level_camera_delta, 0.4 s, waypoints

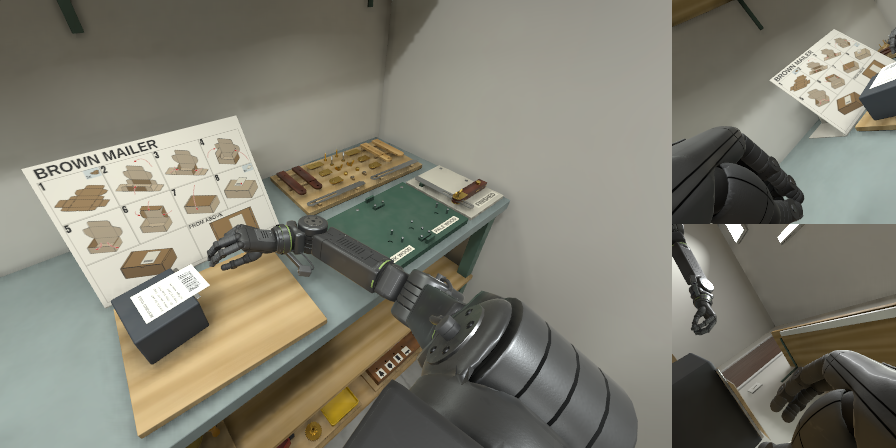R -230 456 421, -86 43 -29, -33 -88 -33, 24, tips 13 21 104, 20 57 105, 5 58 105, -9 34 56, -18 33 50. L -542 379 14, 2 91 42, 15 42 -90, 0, tips 12 -35 104, 18 -42 105, 3 -41 105, -10 -42 102, -23 -44 92. Base. Head -50 40. Camera 552, 0 64 77, 100 0 0

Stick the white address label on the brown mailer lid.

R464500465500500500501t500500500m500500500r500500500l500499499 L500500500t501496499i499503499m500501500r500500500l500500500
